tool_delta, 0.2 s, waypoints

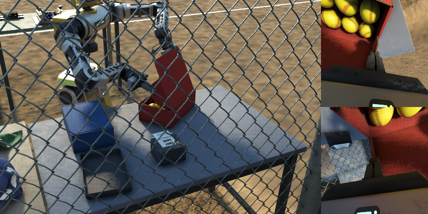R -31 747 1554, 81 30 -50, 53 -3 84, 2. L 96 723 1776, 43 87 -23, 44 2 90, 2. Base. Camera 926, 0 47 88, 100 0 0

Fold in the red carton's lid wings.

R514499495498489499498 L516502504501489502498 B500500500
